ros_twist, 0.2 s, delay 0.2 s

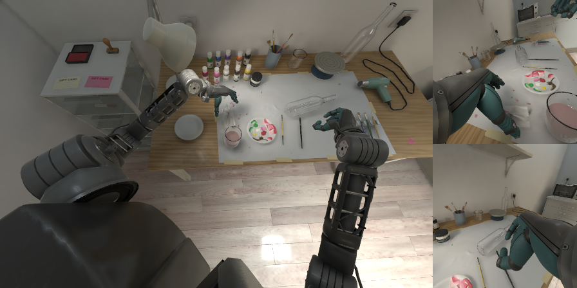R 682 0 223, 20 50 -84, 98 -5 20, 12, tips 17 27 106, 18 63 107, 6 44 73, -10 40 66. L 504 324 119, 7 -33 -94, -99 6 -9, 96, tips 15 12 123, 22 -106 124, 3 -106 125, -13 -107 122. Base. Camera 196 42 700, 24 27 -93, 76 -65 0

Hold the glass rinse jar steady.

right_twist: {linear: {x: 0.048, y: -0.006, z: -0.103}, angular: {x: 0.06, y: 0.11, z: -0.48}}
right_gripper: {position: 0.010}
right_thumb: {thumb_x: 0.000, thumb_y: -0.006, thumb_z: 0.002}
right_index: {index_x: -0.002, index_y: 0.022, index_z: 0.007}
right_middle: {middle_x: 0.000, middle_y: 0.001, middle_z: -0.005}
right_ring: {ring_x: 0.000, ring_y: -0.002, ring_z: 0.008}
left_twist: {linear: {x: -0.075, y: -0.021, z: 0.015}, angular: {x: -0.38, y: -0.04, z: 0.27}}
left_gripper: {position: 0.096}
left_thumb: {thumb_x: 0.000, thumb_y: 0.000, thumb_z: 0.000}
left_index: {index_x: 0.000, index_y: 0.000, index_z: 0.000}
left_middle: {middle_x: 0.000, middle_y: 0.000, middle_z: 0.000}
left_ring: {ring_x: 0.000, ring_y: 0.000, ring_z: 0.000}
cmd_vel: {linear: {x: 0.000, y: 0.000}, angular: {z: 0.00}}
